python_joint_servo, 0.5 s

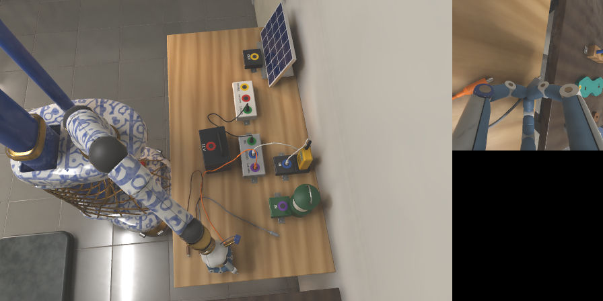R joints 53 48 6 87 -12 9 66, 511 -503 829, 41 -42 -81, -33 -89 30, 1, tips 0 -9 132, 6 3 130, -7 6 133. Torso joints 476. Base. Camera 519 -564 2034, 2 38 -93, 100 -10 -2
arm.servo_j([0.922, 0.838, 0.105, 1.520, -0.205, 0.163, 1.156])
arm.gripper.move(0.001)
arm.move_thumb(0.000, -0.009, 0.132)
arm.move_index(0.006, 0.003, 0.130)
arm.move_middle(-0.007, 0.006, 0.133)
torso.move(0.476)
base.move(0.000, 0.000, 0.000)

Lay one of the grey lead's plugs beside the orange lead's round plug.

arm.servo_j([0.932, 0.873, 0.114, 1.513, -0.204, 0.140, 1.144])
arm.gripper.move(0.000)
arm.move_thumb(0.000, -0.006, 0.130)
arm.move_index(0.005, 0.003, 0.129)
arm.move_middle(-0.003, 0.002, 0.128)
